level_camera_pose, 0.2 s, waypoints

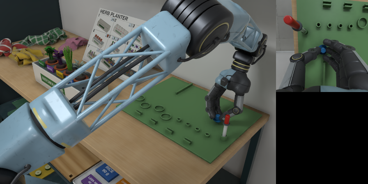R 301 609 853, -28 94 -18, -68 -6 73, 13, tips 0 -15 175, 30 12 176, 0 22 180, -30 14 176. Base. Camera 662, 0 51 86, 100 0 0
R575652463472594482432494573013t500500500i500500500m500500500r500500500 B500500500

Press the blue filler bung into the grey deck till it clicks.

R572645464473594481429494570000t500500501i500501501m500491497r500502500
